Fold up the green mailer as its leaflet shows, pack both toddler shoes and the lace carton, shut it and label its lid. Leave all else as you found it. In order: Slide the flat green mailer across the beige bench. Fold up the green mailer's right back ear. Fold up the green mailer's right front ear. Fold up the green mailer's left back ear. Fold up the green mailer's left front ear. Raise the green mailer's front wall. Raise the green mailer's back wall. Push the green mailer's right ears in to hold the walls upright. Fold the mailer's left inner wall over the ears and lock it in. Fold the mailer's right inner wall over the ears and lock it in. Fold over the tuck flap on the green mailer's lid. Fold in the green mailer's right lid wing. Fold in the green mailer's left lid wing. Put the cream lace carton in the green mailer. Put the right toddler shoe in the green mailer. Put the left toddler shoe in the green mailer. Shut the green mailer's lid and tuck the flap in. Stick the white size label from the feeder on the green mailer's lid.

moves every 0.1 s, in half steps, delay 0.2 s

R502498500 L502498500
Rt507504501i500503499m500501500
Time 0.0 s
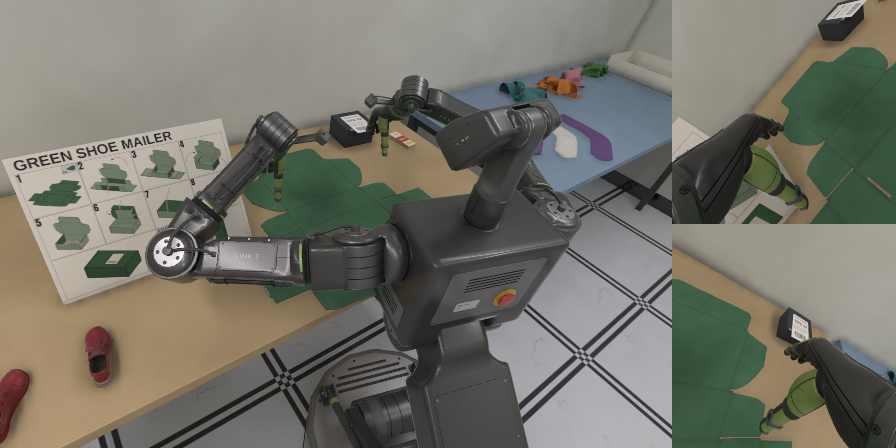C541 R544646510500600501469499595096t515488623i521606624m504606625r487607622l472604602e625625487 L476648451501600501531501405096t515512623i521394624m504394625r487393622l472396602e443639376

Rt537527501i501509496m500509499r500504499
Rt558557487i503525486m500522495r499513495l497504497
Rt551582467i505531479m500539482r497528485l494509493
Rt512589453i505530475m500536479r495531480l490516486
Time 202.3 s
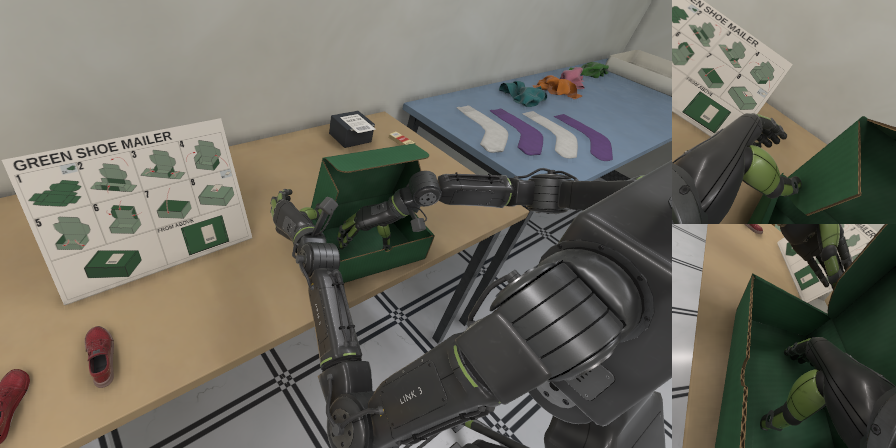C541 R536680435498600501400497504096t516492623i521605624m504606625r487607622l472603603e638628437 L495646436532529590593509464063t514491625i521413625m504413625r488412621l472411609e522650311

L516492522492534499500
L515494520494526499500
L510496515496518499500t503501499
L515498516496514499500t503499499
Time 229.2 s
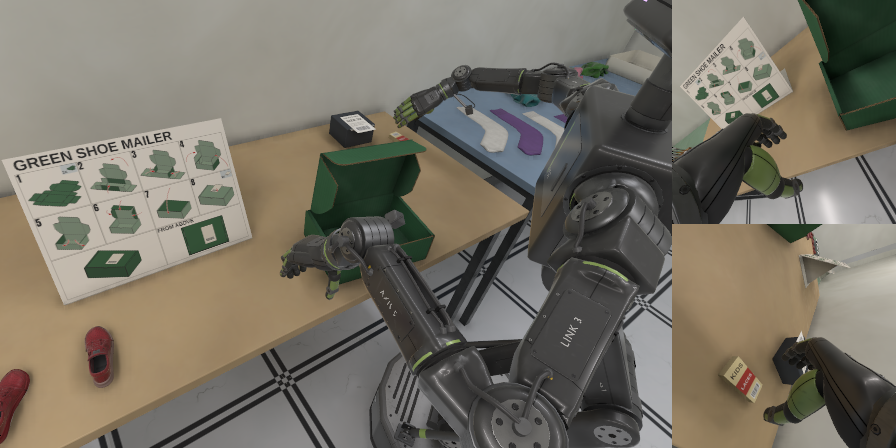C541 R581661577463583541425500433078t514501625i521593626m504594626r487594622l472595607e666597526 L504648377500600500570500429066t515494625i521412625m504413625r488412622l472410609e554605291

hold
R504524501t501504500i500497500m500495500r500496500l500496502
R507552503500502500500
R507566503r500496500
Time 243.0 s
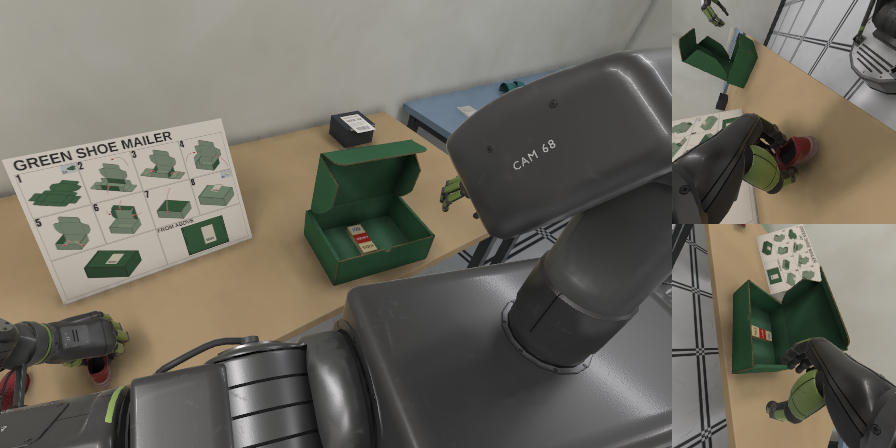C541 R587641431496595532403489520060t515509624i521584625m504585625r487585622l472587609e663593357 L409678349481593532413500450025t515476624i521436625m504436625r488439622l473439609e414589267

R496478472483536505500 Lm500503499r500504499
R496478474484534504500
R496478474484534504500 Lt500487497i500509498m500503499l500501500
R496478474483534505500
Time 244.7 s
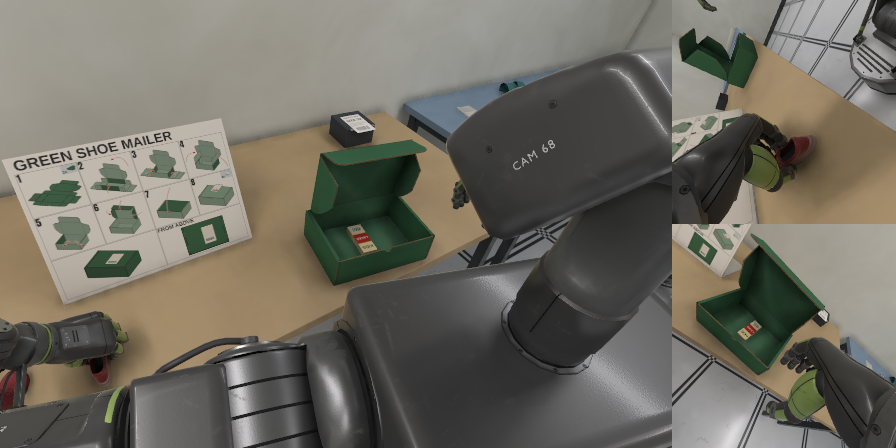C541 R585629415501600500441500581060t515509624i521584625m504585625r487585622l472587609e664589355 L409678349482593532413500450018t515472624i521438625m504439624r487442622l472441609e414589267

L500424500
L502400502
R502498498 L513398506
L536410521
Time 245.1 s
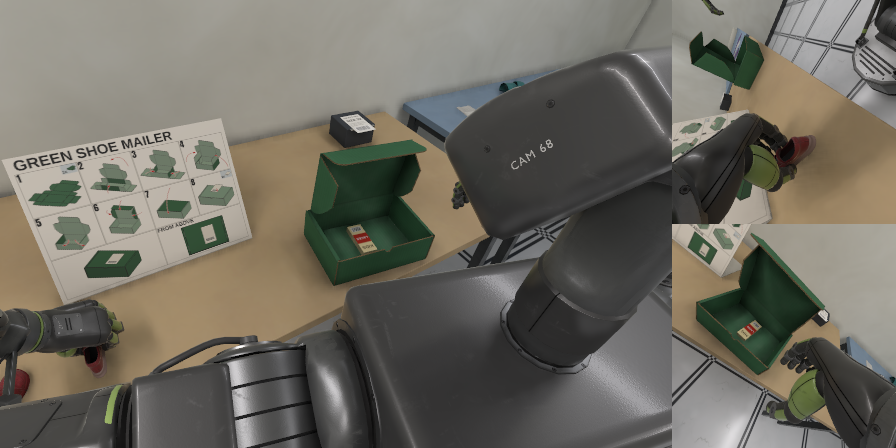C541 R585629415501600500441501581060t515509624i521584625m504585625r487585622l472587609e664589355 L409668350481593532413500450018t515472624i521438625m504439624r487442622l472441609e414584266

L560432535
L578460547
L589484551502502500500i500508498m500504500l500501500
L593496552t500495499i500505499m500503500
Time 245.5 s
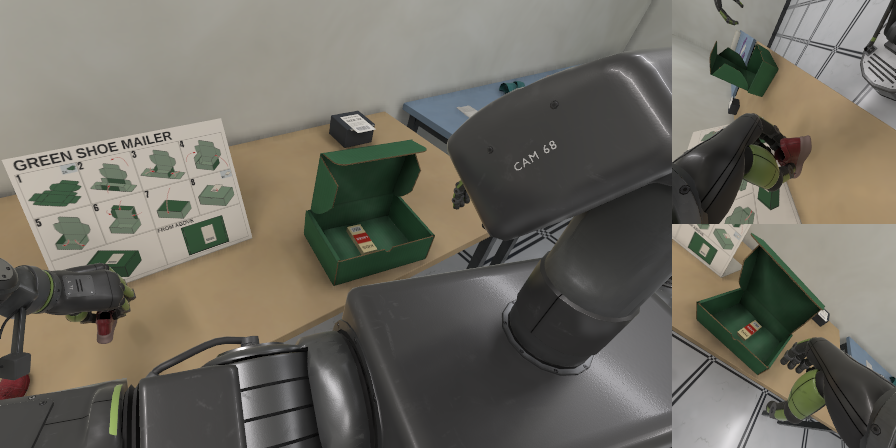C541 R585629415501600500441500581060t515509624i521584625m504585625r487585622l472587609e664589355 L418650355481593532413500451015t515469623i521440625m504439624r487444621l472441609e415575263

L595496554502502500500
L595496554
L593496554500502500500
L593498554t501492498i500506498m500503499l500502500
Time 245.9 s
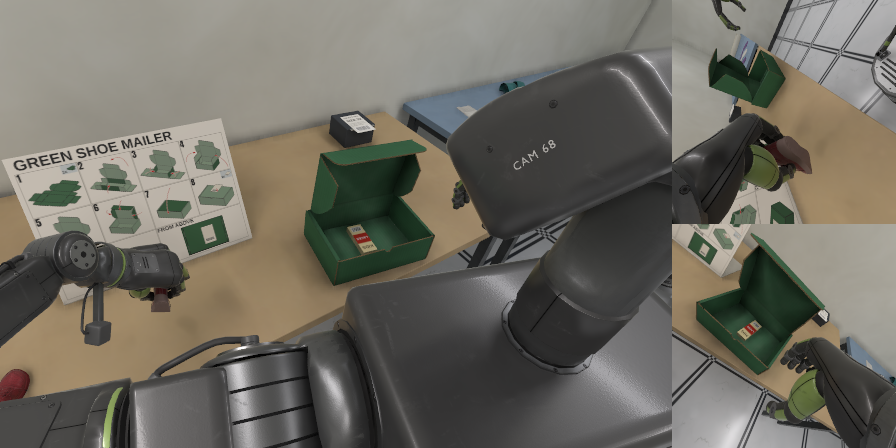C541 R585629415501600500441500581060t515509624i521584625m504585625r487585622l472587609e664589355 L438650367482593533412500452015t514470624i521441625m504440625r487444621l472442609e413587268

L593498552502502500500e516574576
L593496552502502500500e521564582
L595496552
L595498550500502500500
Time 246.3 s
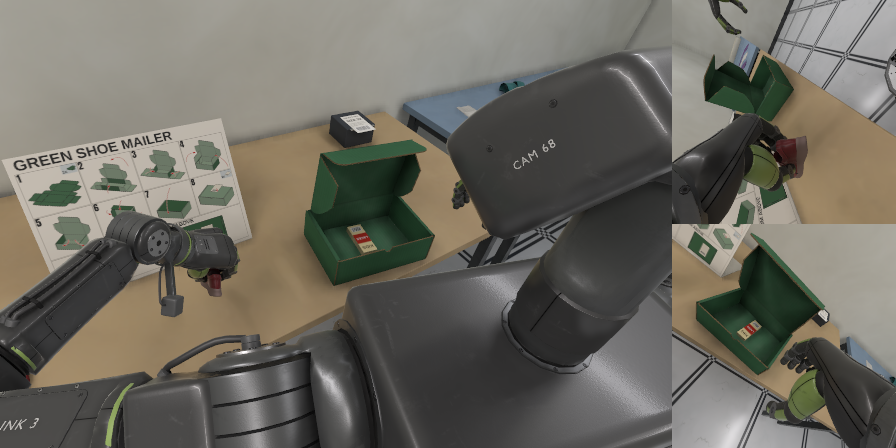C541 R585629415501600500441501581060t515509624i521584625m504585625r487585622l472587609e664589355 L458650379483593533411500454015t514470624i521441625m504440625r487444621l472443609e415606283

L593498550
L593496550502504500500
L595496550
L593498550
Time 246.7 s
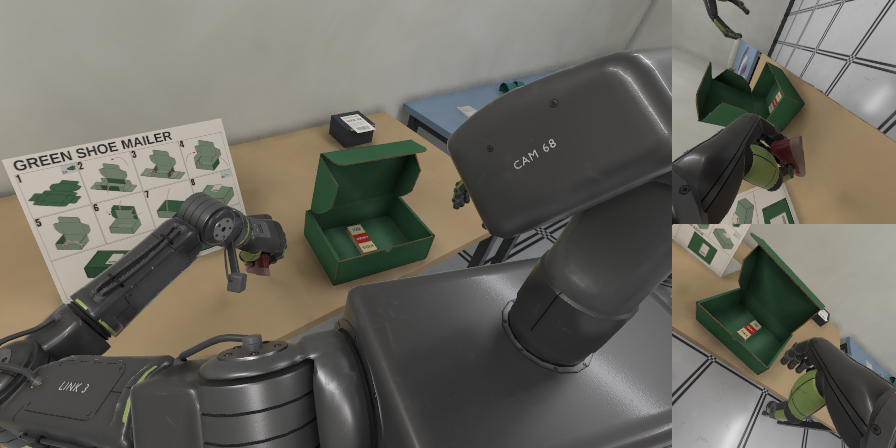C541 R585629415501600500441501581060t515509624i521584625m504585625r487585622l472587609e664589355 L479650391483593533411500455014t514470624i521441625m504440625r487444621l472444609e423619303

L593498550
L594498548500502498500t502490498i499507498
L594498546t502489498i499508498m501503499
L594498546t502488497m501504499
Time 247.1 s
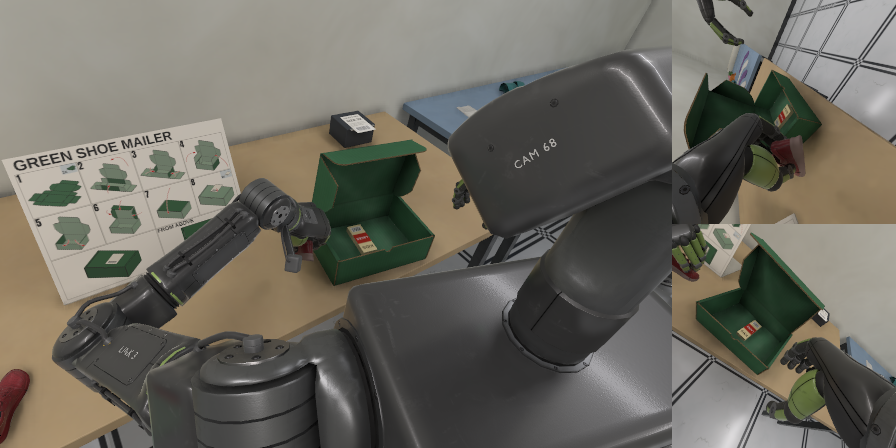C541 R585629415501600500441500581060t515509624i521584625m504585625r487585622l472587609e664589355 L499650402484593533410500456014t514470624i521441625m504440625r487444621l472444609e436625322

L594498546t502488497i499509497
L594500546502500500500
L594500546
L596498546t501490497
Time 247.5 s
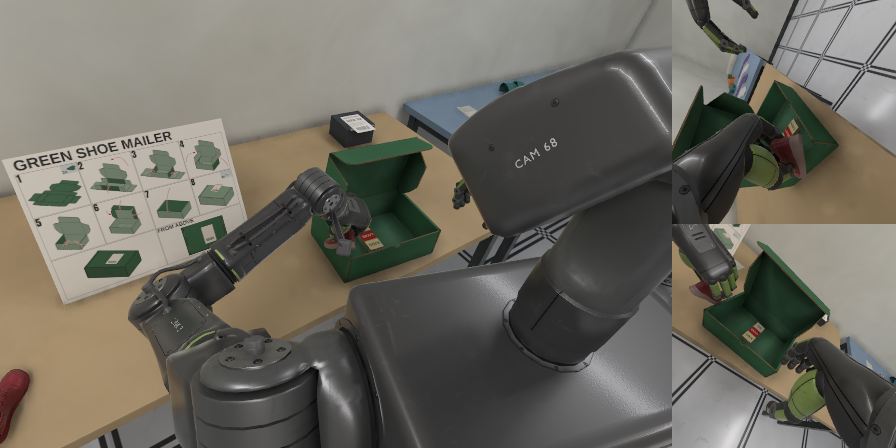C541 R585629415501600500441500581060t515509624i521584625m504585625r487585622l472587609e664589355 L520650413484593533410500457014t515470624i521441625m505441625r487444621l472444609e452627337

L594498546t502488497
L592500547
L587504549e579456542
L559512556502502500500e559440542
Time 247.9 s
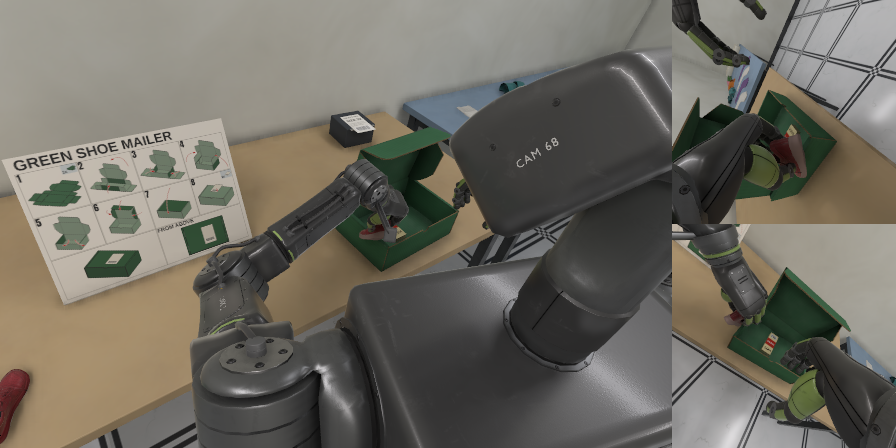C541 R586629415501600500441500581060t515509624i521584625m504585625r487585622l472587609e664589355 L541651424484593533410500456013t515469624i521441625m505441625r487444621l472444609e471624349

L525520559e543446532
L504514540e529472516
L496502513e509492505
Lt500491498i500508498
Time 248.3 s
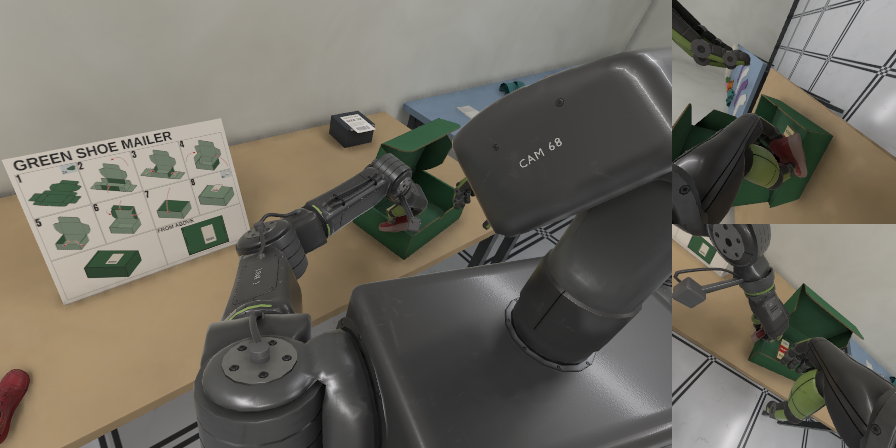C541 R586630415501600500441500581060t515509624i521584625m504585625r487585622l472587609e664589355 L552654437484593533410499457013t516469624i521441625m505441625r487444621l472444609e485614357

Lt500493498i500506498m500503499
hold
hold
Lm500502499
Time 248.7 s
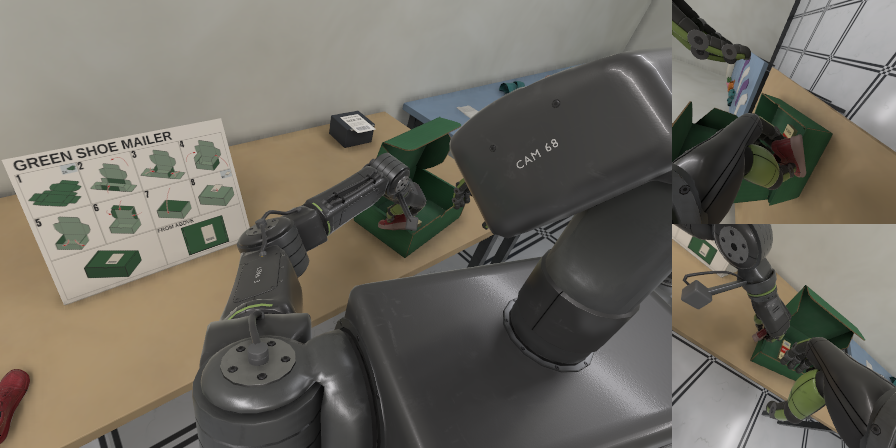C541 R585629415501600500441500581060t515509624i521584625m504585625r487585622l472587609e664589355 L552654437484593534410500457013t515470624i521442625m505441625r487444621l472444609e486613357

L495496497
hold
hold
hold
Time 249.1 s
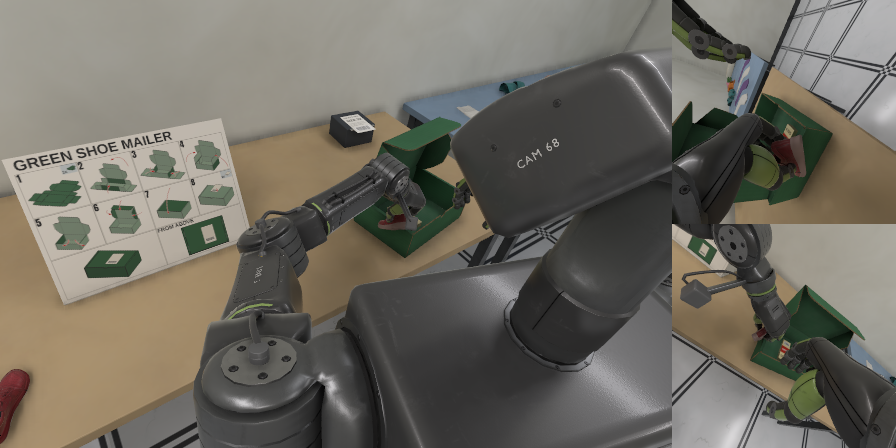C541 R586629415501600500441500581060t515509624i521584625m504585625r487585622l472587609e664589355 L551654437484593534410500457013t515470624i521442625m504441625r487444621l472444609e485613357

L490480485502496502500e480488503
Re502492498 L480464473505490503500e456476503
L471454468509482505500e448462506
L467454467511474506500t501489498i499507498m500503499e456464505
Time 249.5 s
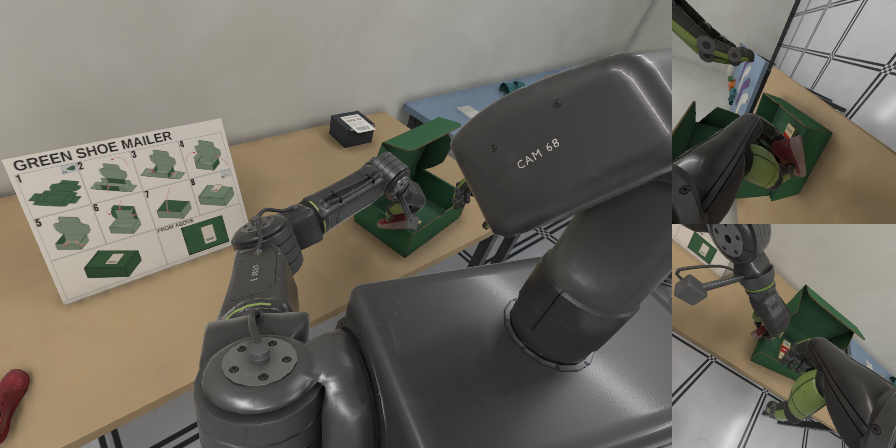C541 R586630415500600500441500581060t515509624i521584625m504585625r487585622l472587609e664590355 L550651436483592534411500455014t515470624i521442625m504441625r487444621l472444609e483612358

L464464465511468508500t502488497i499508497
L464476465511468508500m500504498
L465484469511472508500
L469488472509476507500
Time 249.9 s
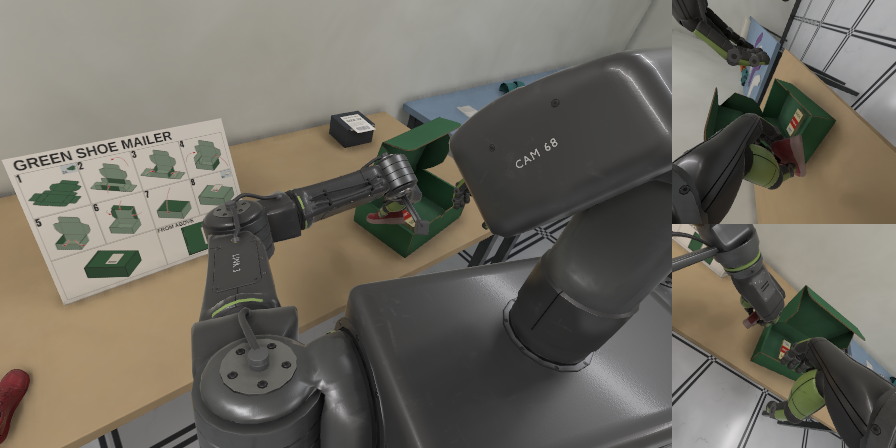C541 R585629415501600500441500581060t515509624i521584625m504585625r487585622l472587609e664588355 L543643428471588537421500438013t515470624i521441625m504441625r487444621l472444609e473606358

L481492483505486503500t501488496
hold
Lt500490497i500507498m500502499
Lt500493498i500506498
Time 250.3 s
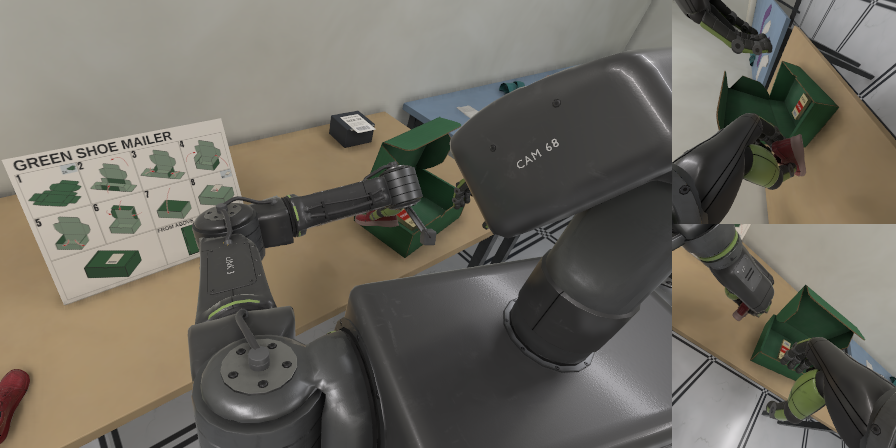C541 R585629415501600500441500581060t515509624i521584625m504585625r487585622l472587609e664588355 L537642424462585537431501428013t516470624i521442625m504442625r487444621l472444609e470607357

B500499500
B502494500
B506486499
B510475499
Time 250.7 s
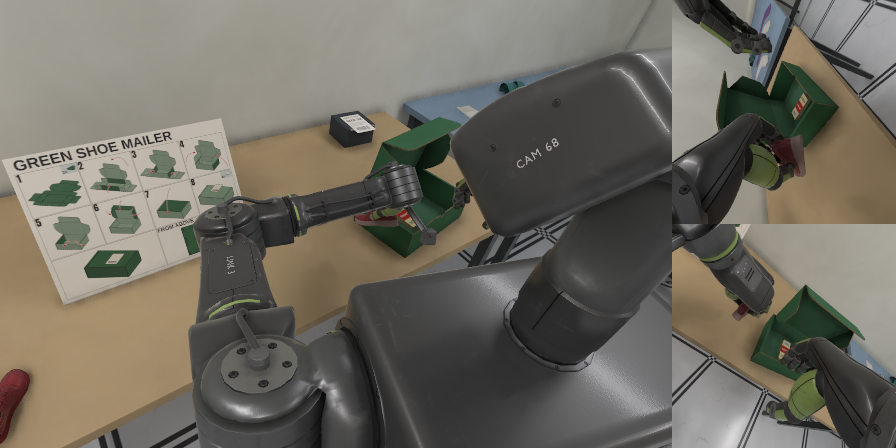C541 R586629415501600500441500581060t515509624i521584625m504585625r487585622l472587609e664588355 L538642424462585537431501428013t515470624i521442625m504441625r487444621l472444609e470607357

B513466498
B516458498
B519452498
B520448498
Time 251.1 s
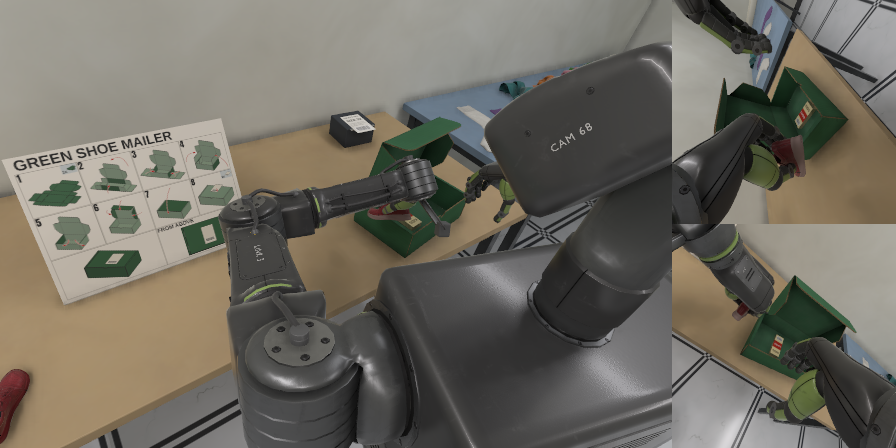C541 R596629422501600500442501581060t515509624i521584625m504585625r487585622l472587609e673589361 L548642432463585537430501428013t515470624i521442625m504441625r487444621l472444609e479607363

B521446497
B521446497
B520448497
B518453498
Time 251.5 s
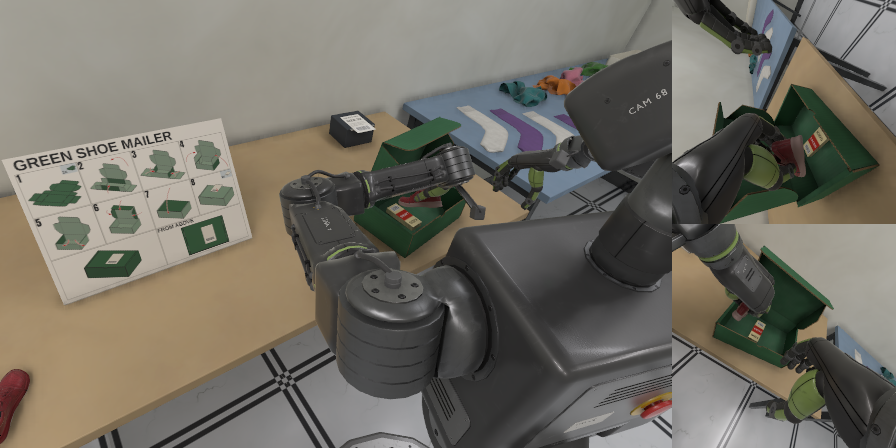C541 R617630437500600500442500582060t515509624i521584625m504585625r487585622l472587609e692588374 L569642447463585537430500429014t515470624i521442625m504441625r487444621l472444609e498607378

B516459498
B513466499
B510475499
B506485499
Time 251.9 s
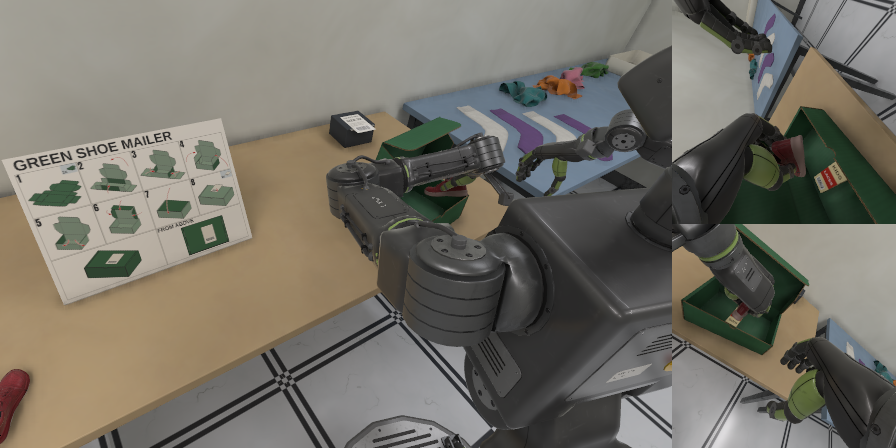C541 R635630449500600500443500582060t515509624i521584625m504585625r487585622l472587609e711588387 L587642460463585538429500429014t515470624i521442625m504441625r487444621l472444609e516607392

hold
hold
hold
hold
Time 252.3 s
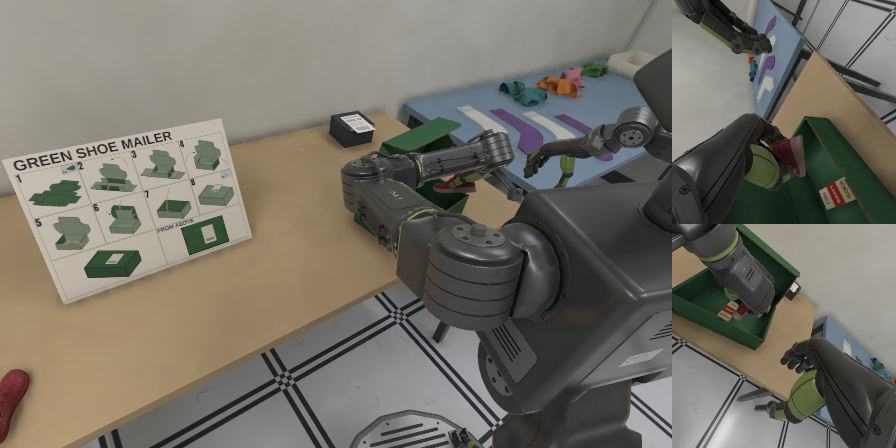C541 R640630453500600500443500582060t515509624i521584625m504585625r487585622l472587609e717589392 L592642463463585538429500429014t515470624i521442625m504441625r487444621l472444609e522607397

hold
hold
hold
hold
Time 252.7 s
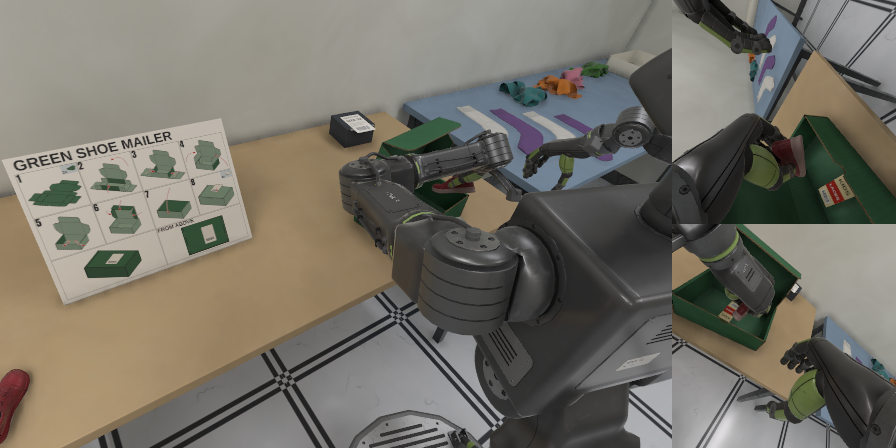C541 R639629452501600500443500582060t515509624i521584625m504585625r487585622l472587609e717588391 L592642463463585538429500429014t515470624i521442625m504441625r487444621l472444609e523607397

hold
hold
L486520530
L475546561
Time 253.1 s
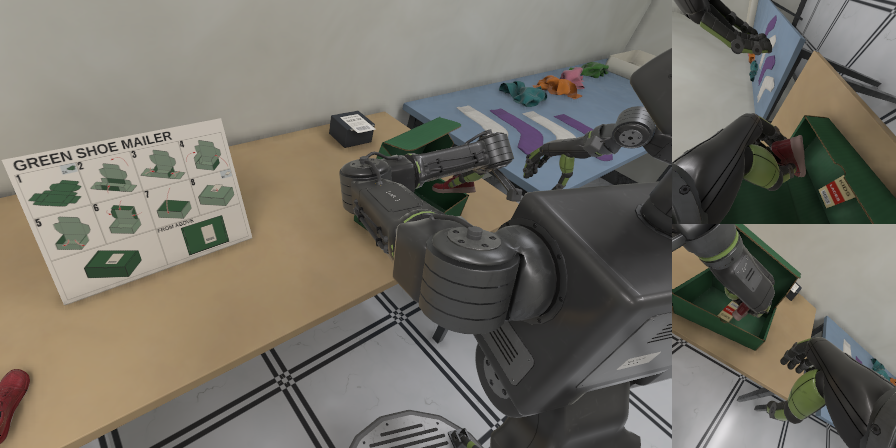C541 R639629452501600500443500582060t515509624i521584625m504585625r487585622l472587609e717588391 L592642463463585538429501429014t515470624i521442625m504441625r487444621l472444609e523607397

L465570564t501491498
L461582550500500500500t501489497i499507497
L463582538t501488497i499508497m500503499
L470574529t501487497
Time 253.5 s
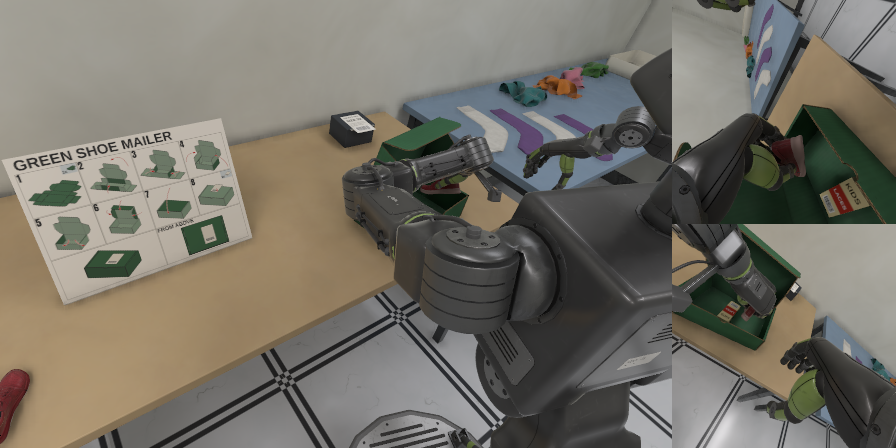C541 R640630453501600500443500582060t515509624i521584625m504585625r487585622l472587609e717588391 L586653474463585537429500429014t515470624i521442625m504441625r488444621l472444609e524610396

L480562517
L489550510
L496540503t501490498i500507498
L496536499t501492498
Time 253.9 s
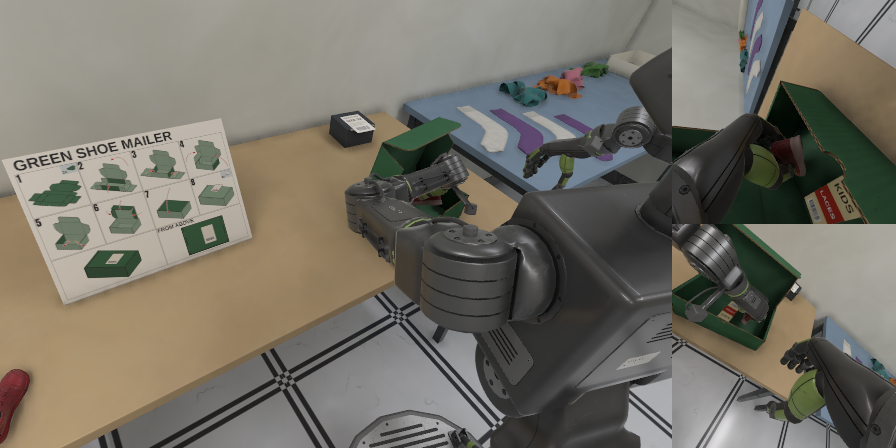C541 R640629452501600500443500582060t515509624i521584625m504585625r487585622l472587609e717588391 L581668481463585537429500429013t515470624i521442625m504441625r488444621l472444609e526616394

L497532496500500500500t501490497e510508498
L499526496t501489497
L499516496t501486496i499507498
Lt502485496
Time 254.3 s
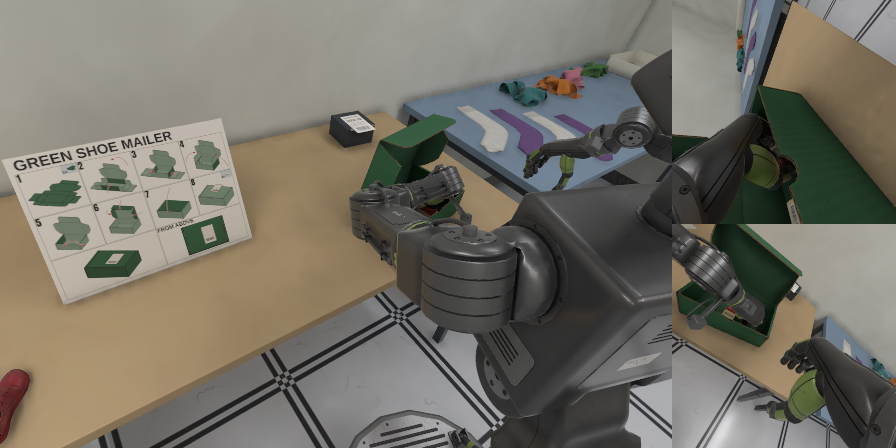C541 R640629452501600500443500582060t515509624i521584625m504585625r487585622l472587609e717589391 L581675481463585538429500429014t515471624i521443625m504442624r488444621l472444609e529619393

Li500506498m501501500
Lt503485496
Lt502488497i500505498m500501500
Lt501496500i500502500m499501500
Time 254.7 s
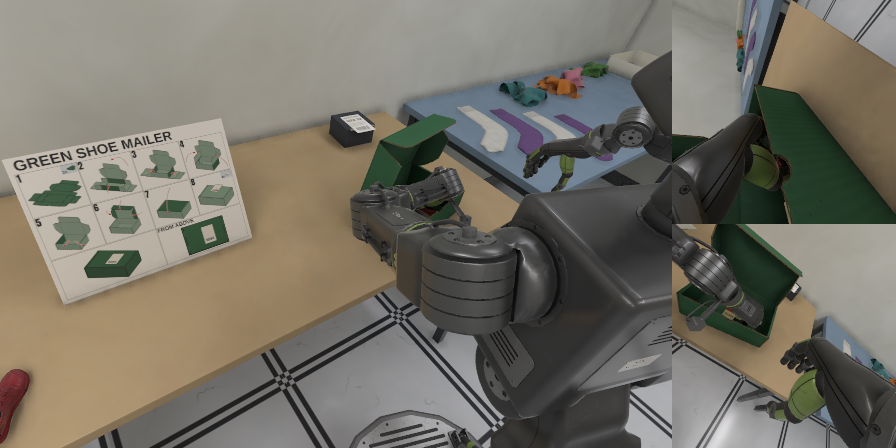C541 R640629452501600500443500582060t515509624i521584625m504585625r487585622l472587609e717589391 L581676481463585538429501429014t514472624i520443625m504442624r488444621l472444609e529619393

Lt500501500i499499500m499499500r500499500l500499500
Lt500503500i500497500m500497500r500496500l500496500
L500498498t500503499i500495500m500494500r500494500l500494500
Lt501514499i500480500m500482500r500484500l500480500
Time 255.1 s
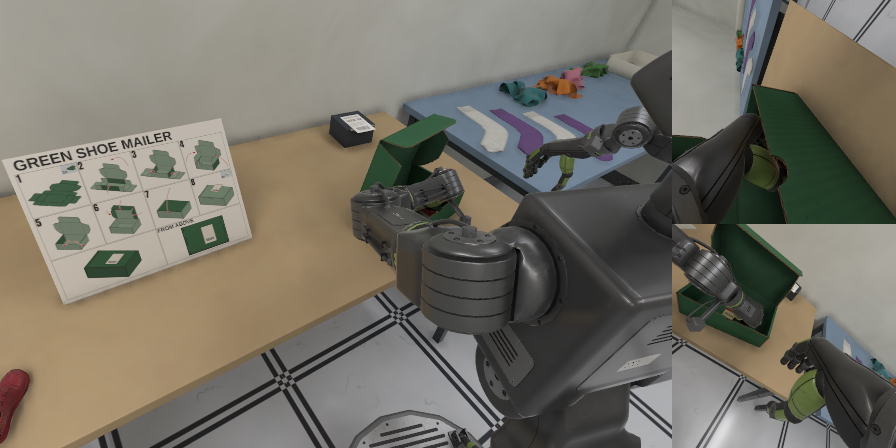C541 R640630453501600500443500582060t515509624i521584625m504585625r487585622l472587609e717589391 L581677481463585538429500429018t514475625i520442625m504442625r487443621l472443609e529619393

L498494498t502528498i500469499m500470500r500471501l498472501
L498494498t501529499i500465499m500468500r500471502l498469498
L498492498t500516500i501478500m500478500r500481501l500480497
Li501491500r500487499l502489496
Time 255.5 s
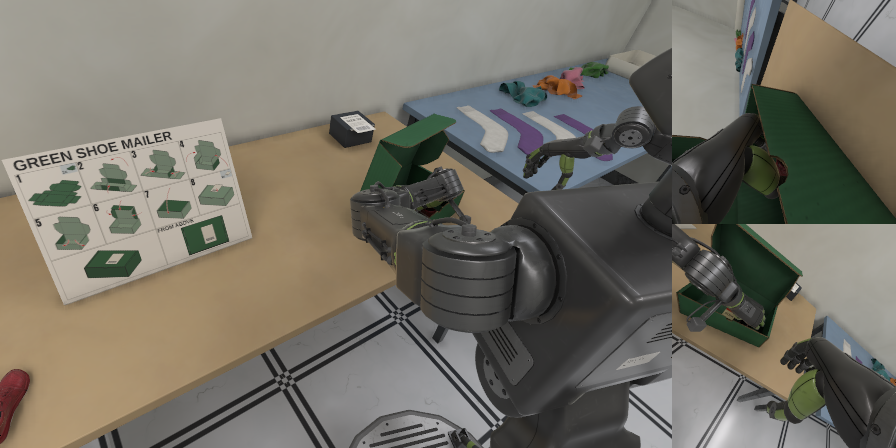C541 R640629453501600500443500582060t515509624i521584625m504585625r487585622l472587609e717589391 L581677481463585537429500429061t515494624i520417625m504419625r487421622l471418611e529619393

L500490498
L501472496500498500500
L501448494500496500500
L502424490500496500500r500499500
